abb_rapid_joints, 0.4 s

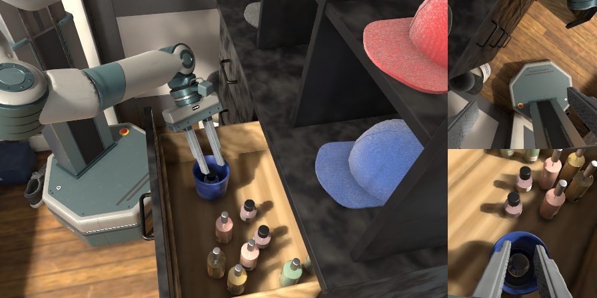R joints 76 22 -104 103 -141 87 -68, 662 -102 875, 53 -21 -82, -36 -93 0, 34. L joints 149 32 -112 133 -43 71 -97, 342 122 1267, 0 0 -100, 0 -100 0, 128. Torso joints 780. Camera 964 -531 1564, -34 54 -77, 83 55 2
T_ROB_R: MoveAbsJ [75.7,21.6,-103.6,102.9,-140.8,87.0,-68.1], vmax, fine, tool0;
T_ROB_R: g_MoveTo 34.2;
T_ROB_L: MoveAbsJ [149.5,32.2,-111.8,133.4,-43.0,70.8,-97.2], vmax, fine, tool0;
T_ROB_L: g_MoveTo 128.0;
Set_torso [780.0];

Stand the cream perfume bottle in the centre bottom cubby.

T_ROB_R: MoveAbsJ [72.7,20.7,-105.2,99.7,-143.8,84.2,-67.5], vmax, fine, tool0;
